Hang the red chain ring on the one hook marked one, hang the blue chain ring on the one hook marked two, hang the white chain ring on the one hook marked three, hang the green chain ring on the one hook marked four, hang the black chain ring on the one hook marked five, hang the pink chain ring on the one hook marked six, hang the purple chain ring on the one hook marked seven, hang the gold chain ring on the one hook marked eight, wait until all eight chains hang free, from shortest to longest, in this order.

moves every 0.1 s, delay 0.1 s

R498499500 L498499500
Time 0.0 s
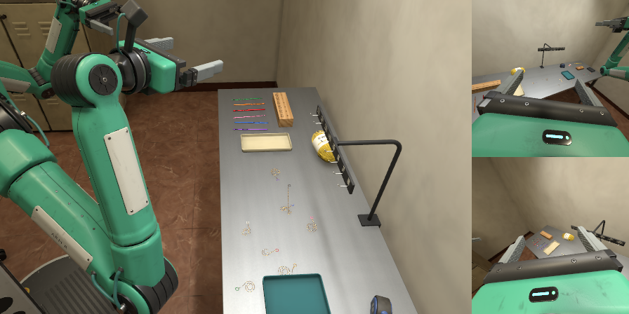C542 R481567396558519579580509440110e458644323 L418592502586517453452501412110e316659531

R498501500 L498501500
R498506500e500507500 L498506500e501507500
R498512500e501513499 L498513500e501514500
R498518500e500519500 L499519500e501520500
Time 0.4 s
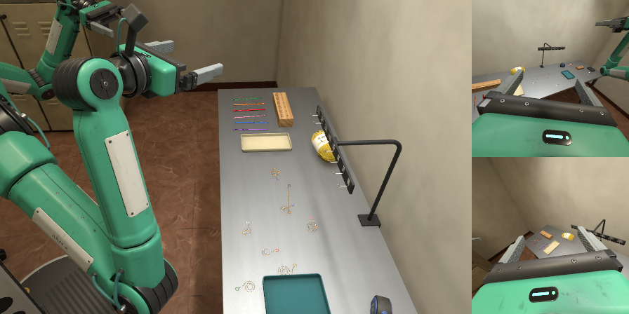C542 R481569396558519579579509440110e458646324 L417595502586517453452501412110e315660531

R499523500e498525501 L499523500e499523498
R498524499e497527502 L498525499e498524498
R498521499e499523501 L498521499e499522499
R498519500e500520500 L498519500e500520500
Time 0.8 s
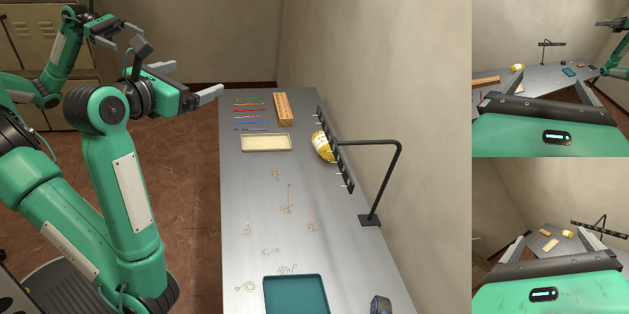C542 R481579395558519579580509440110e457656324 L418605502586517453452501412110e315670531

R498518500e500519499 L498518500e501520500
R498518500e500519499 L498518500e501520500
R498518500e500519500 L499518500e501520500
R498518500e500519500 L499518500e500519500
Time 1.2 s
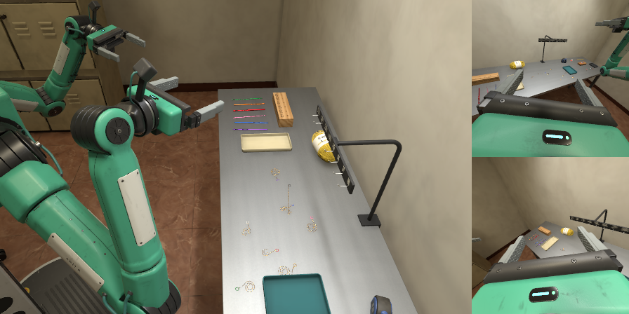C542 R481588396558519579580509440110e457665324 L417614502586517453452501412110e315679530

R498518500e500520500 L498519500e500519500
R498519500e500521500 L498520500e500520500
R498519500e500520500 L498519500e500520500
R498516500e501517499 L498516500e501518501
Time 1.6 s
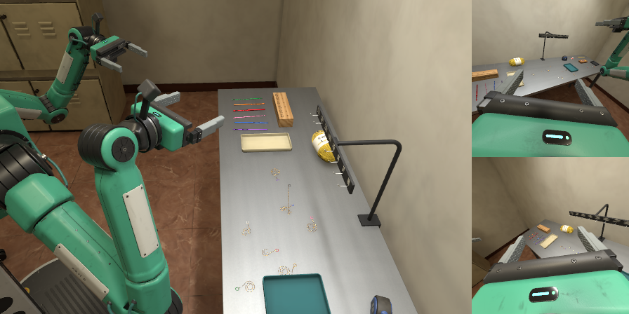C542 R481597396558519579580509440110e457674324 L418623502586517453452501412110e315687530

R498512500e503512497 L498512500e504516502
R498505500e503506497 L499506500e504509502
hold
L498499499
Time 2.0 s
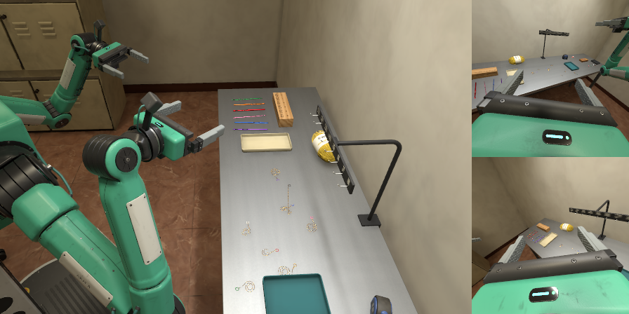C542 R481601396558519579580509440110e458679323 L418627502586517453452501412110e316694531

hold
hold
R501505499498501501460
R504512499496501502460
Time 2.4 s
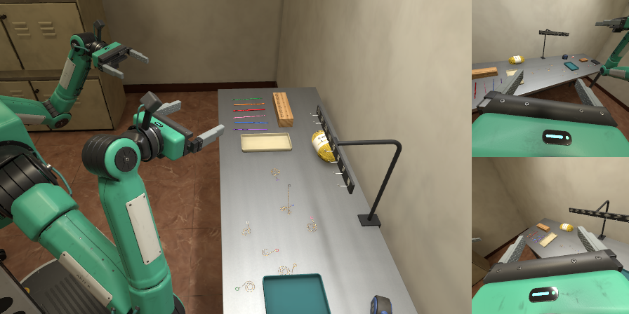C542 R481602396558519579579509440110e458679323 L418627502586517453452501412110e316693531

R508521499494502504460
R513531499491504507460
R517539498489506509460
R519544498487506510478
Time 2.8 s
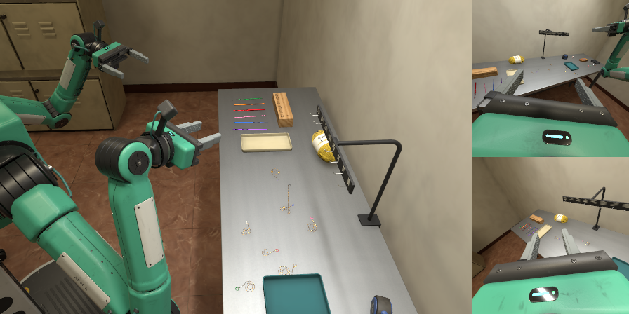C542 R486613395559533574576508435037e456682322 L418627502586517453452501412110e316693531

R520547498486506511500
R520546497487506511500
R519546497488507511500
R519546497488507511500
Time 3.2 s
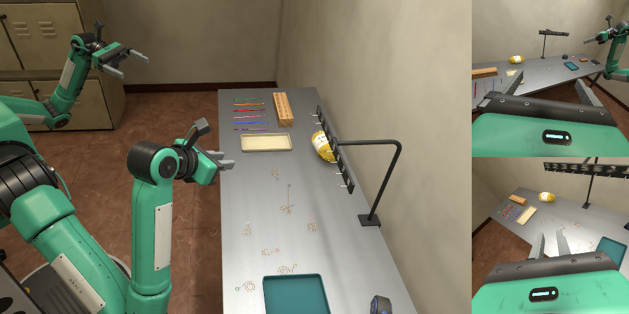C542 R496634394558555560568507427025e451684319 L418627502586517453452501412110e316693531

R520546497488507512500
R520545497488506513500
R519545497489506513500
R519546497490507513500
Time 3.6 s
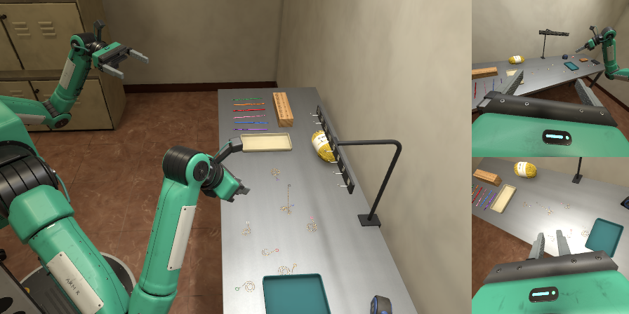C542 R506655393550576542560505420025e449683315 L418627502586517453452501412110e316693531

R519545497490507513500
R520545497490507513500
R520545497490507513500
R519546497491506513500
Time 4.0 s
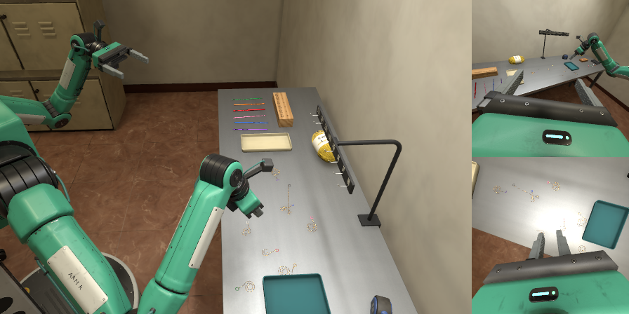C542 R515676392537590524550503413025e451677312 L418627502586517453452501412110e316693531

R518544497492506514500
R518542498492507514500
R516539498493507514500
R514535498494506513500
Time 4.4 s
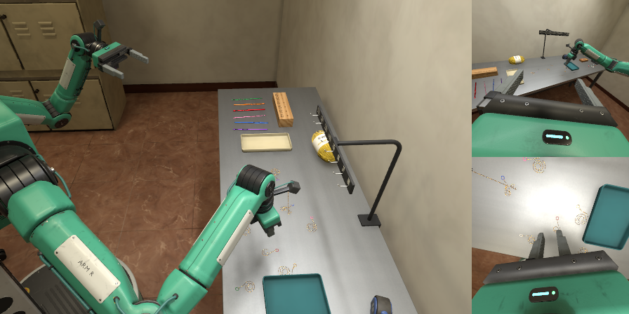C542 R524696391518598509540501408025e458669315 L418627502586517453452501412110e316693531

R511529499495505511500 L498499500
R508523500496505509500
R505515500497503507500
R502508500498501504500
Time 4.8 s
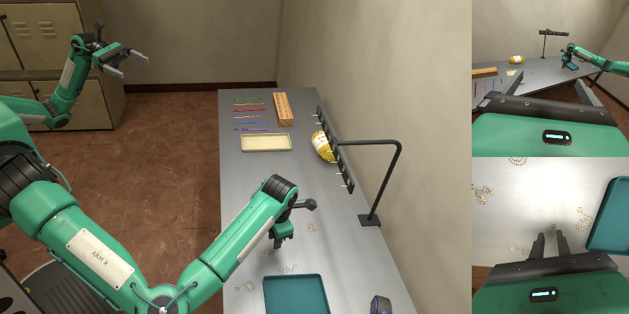C542 R529708390501600501532500405025e463671324 L418627502586517453452501412110e316693531

R500503500
hold
hold
hold
hold
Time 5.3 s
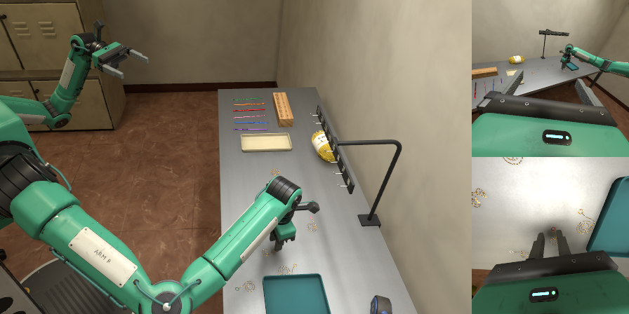C542 R530710390499600499532500405025e464672326 L417627502586517453452501412110e315693531

R498498499
R498497499
hold
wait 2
R499501499500501500492
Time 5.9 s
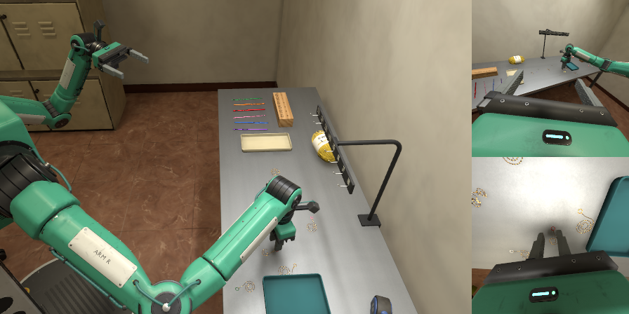C542 R530710390499600499532500405025e464671326 L417627502586517453452501412110e316694531

R499503497
R499506496
R499508496e497506500
R499508497
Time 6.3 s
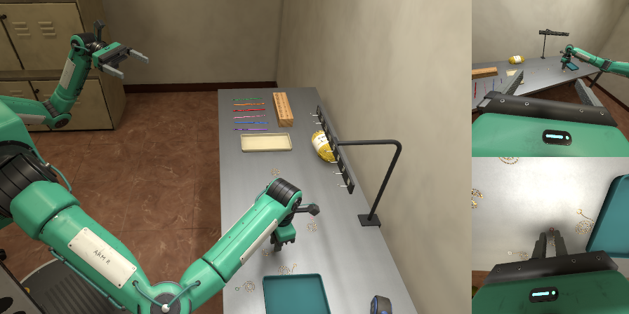C542 R530712389499600499531500405017e464672325 L418627502586517453452501412110e316693531

R499508498
R499505499
R499503500
R499501500
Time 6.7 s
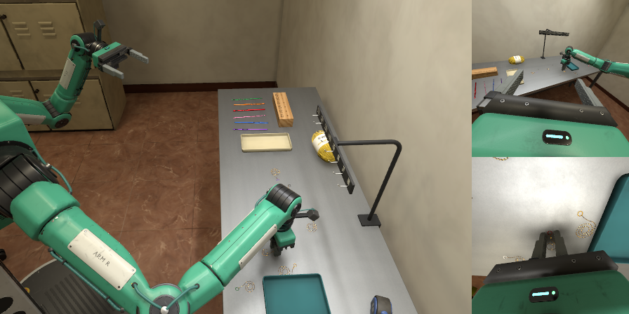C542 R530715388499600499531500405017e463674325 L418627502586517453452501412110e316694531

hold
hold
R499501500500500500497
hold
R499501500500500500497
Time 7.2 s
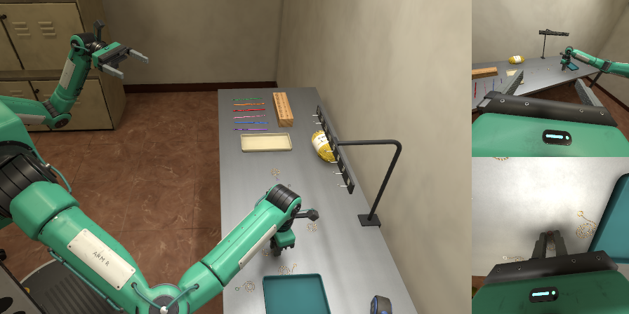C542 R530715388499600500531500405015e463674325 L417627502586517453452501412110e316694531

hold
R499501500500500500497
hold
hold
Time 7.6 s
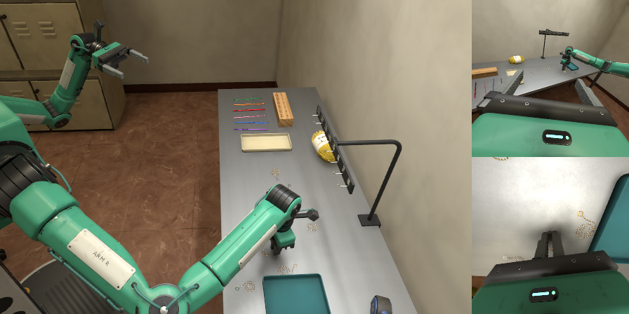C542 R530715388499600500531500405009e463674325 L417627502586517453452501412110e316694531

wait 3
R499499500
R500496501500500499500
R502489503501500497500
R505480505502501494500
R509473508503501492500
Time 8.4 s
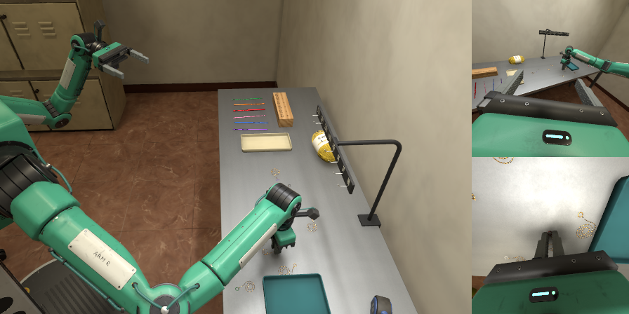C542 R531714389501600500531500405009e463673325 L418627502586517453452501412110e316694531

R512467512503501490500
R514462517504502487500e506497508
R514457521505502484500e506498509
R511456523505502484500
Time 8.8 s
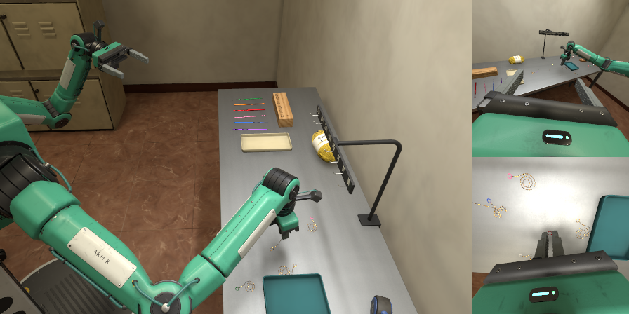C542 R536700394517598505529500404009e465670326 L418627502586517453452501412110e316694531

R508456525504502483500
R505457529504501483500
R502458530504501486500
R499459531504502488500
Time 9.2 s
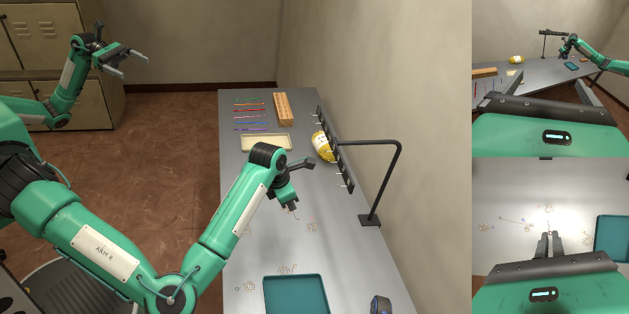C542 R541681405541591510526499403009e468668330 L417627502586517453452501412110e316694531

R498459532503502490500e513502532
R498459533502502493500e516493534
R498459534501502495500e518482534
R498459533501502497500e518474532
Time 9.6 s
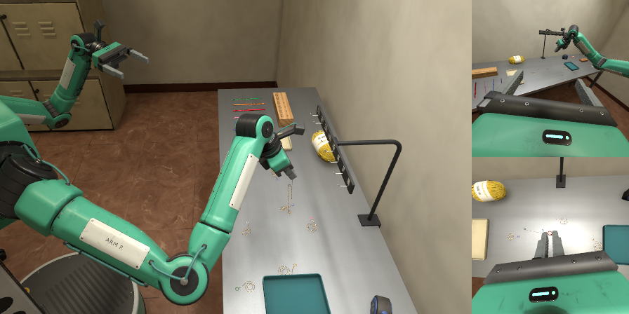C542 R541664419554583513523500403009e474667342 L418627502586517453452501412110e316694531

R497460533e517469530
R497460532501501498500e515467529
R499460531501502496500e512469529
R501463528501502494500e509474528
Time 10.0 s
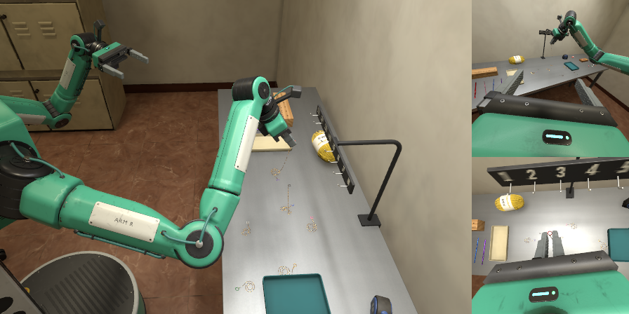C542 R540647434557581512520500402009e481654355 L418627502586517453452501412110e316694531

R503468525501501492500e506478522
R506475520502501491500e504482515
R508481514502501491500e502490511
R508488509502501493500e501496508
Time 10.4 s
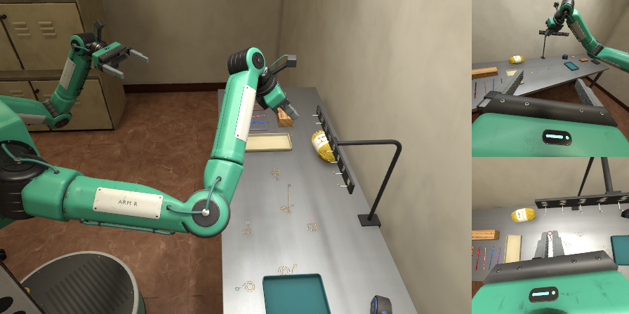C542 R542633445566575511517500401009e484643364 L417627502586517453452501412110e316694531

R508493505502500494500e501498505
R506496502501500496500e500501502
R504497500e500501504
R501498501500500499500
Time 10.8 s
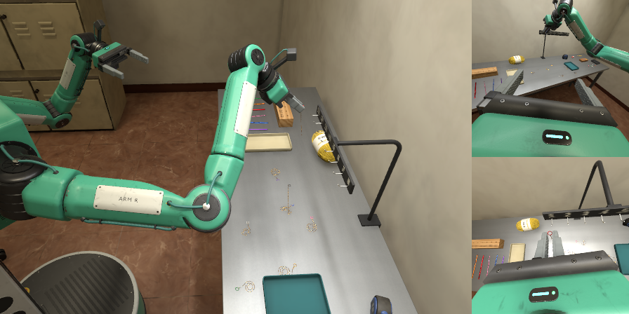C542 R546630447572569512516500401009e484642366 L418627502586517453452501412110e316694531

hold
hold
hold
hold
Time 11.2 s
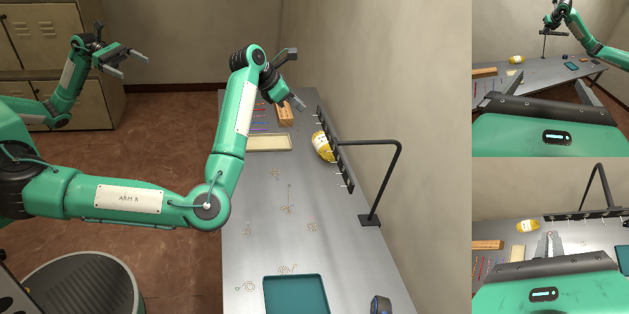C542 R547630448572568512516500401009e484642366 L417627502586517453452501412110e316693531

hold
hold
hold
hold
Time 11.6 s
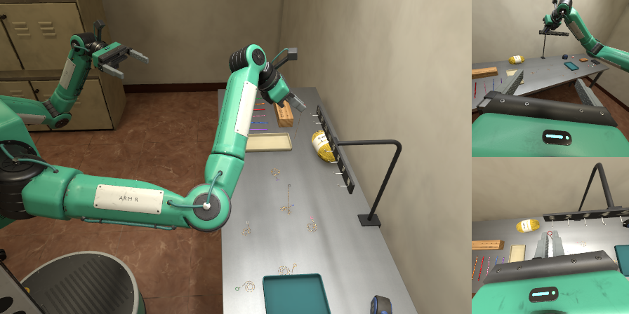C542 R547630448572568512516500401009e484642366 L417627502586517453452501412110e316693531

hold
hold
hold
hold
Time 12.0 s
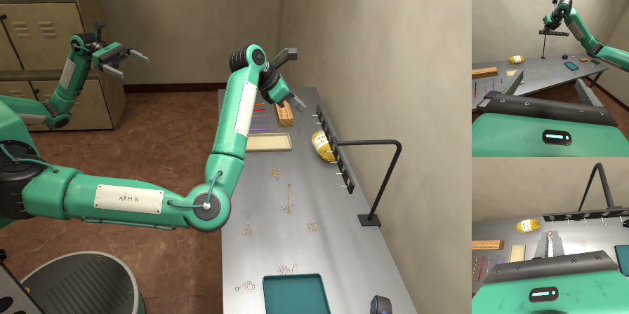C542 R547630448572568512516500401009e484642366 L418627502586517453452501412110e316693531

hold
hold
hold
hold
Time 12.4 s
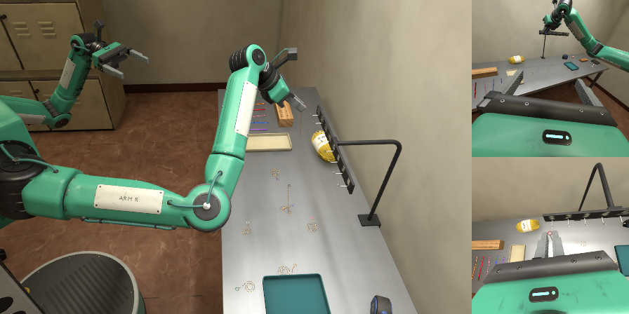C542 R547630448572568512516500401009e484642366 L418627502586517453452501412110e316693531

hold
hold
hold
hold
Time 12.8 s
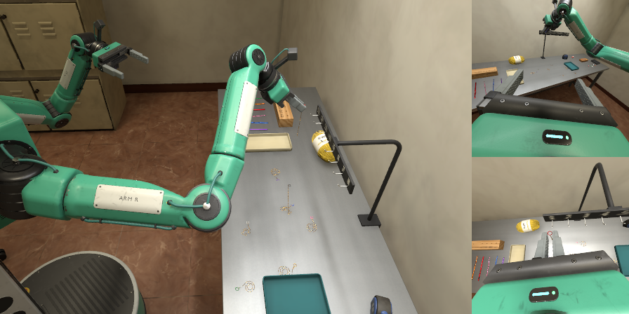C542 R547630448572568512516500401009e484642366 L418627502586517453452501412110e316693531

R500500499
R501502499
R503504499
R504505500
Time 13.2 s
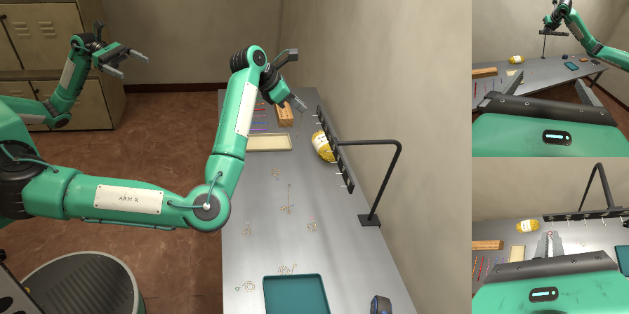C542 R548631447572568512516500401009e484642366 L417627502586517453452501412110e316693531

R505505500
R505505500
R505505499
R504504499
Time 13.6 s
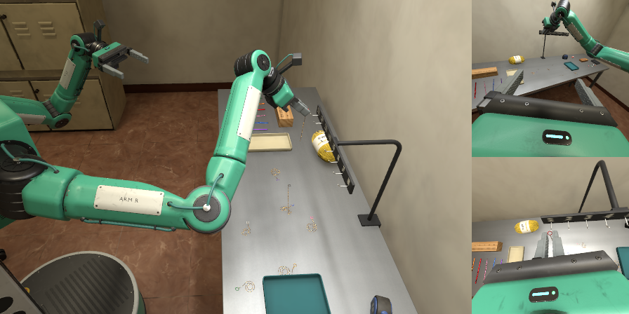C542 R551634447572568512516500401009e484643366 L418627502586517453452501412110e316693531

R503504500
R503504500
R502504500
R502503500
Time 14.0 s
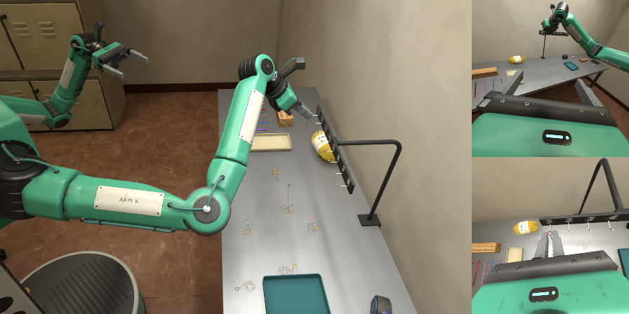C542 R553636447572568512516500401009e484644365 L417627502586517453452501412110e316693531

R501502500
R500500500
R499499500
hold
